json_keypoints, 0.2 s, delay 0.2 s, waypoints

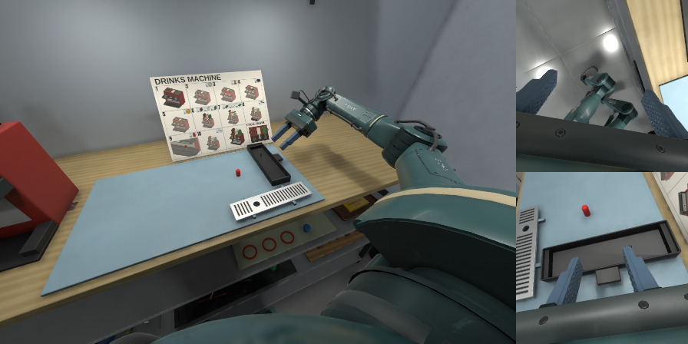R 513 -414 88, 16 78 -61, 98 -21 -1, 53. L 340 400 198, 0 -1 -100, 64 -76 1, 110. Base. Head -34 38. Camera 101 -48 382, 65 -44 -62, -56 -83 0
{"right": {"points": [493.4, -507.1, 161.4, 476.8, -406.4, 88.4, 548.4, -421.6, 87.9]}, "left": {"points": [339.4, 401.2, 318.1, 381.5, 350.5, 198.6, 297.6, 449.8, 197.6]}, "base": [0.0, 0.0, 0.000], "head": [-0.593, 0.663]}

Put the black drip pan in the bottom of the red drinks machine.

{"right": {"points": [493.3, -507.3, 155.7, 476.8, -406.7, 82.7, 548.3, -421.9, 82.2]}, "left": {"points": [339.5, 401.3, 313.4, 381.0, 350.0, 193.9, 298.2, 450.2, 192.9]}, "base": [0.1, 0.3, 0.000], "head": [-0.591, 0.662]}
